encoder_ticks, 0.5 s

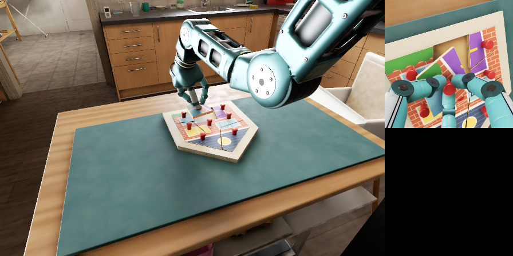R joints -4 20 81 4 -68 140, 559 -6 84, 4 -34 -94, -80 -58 18, 11, tips 0 -13 152, 11 7 153, -13 7 152. Torso joints 830. Base. Camera -10 289 436, 74 -35 -58, -44 -90 -1
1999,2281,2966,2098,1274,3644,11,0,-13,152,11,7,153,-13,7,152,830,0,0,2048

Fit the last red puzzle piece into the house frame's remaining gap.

2019,2342,2839,1975,1340,3867,0,0,-5,148,-1,0,146,-2,1,146,830,0,0,2048
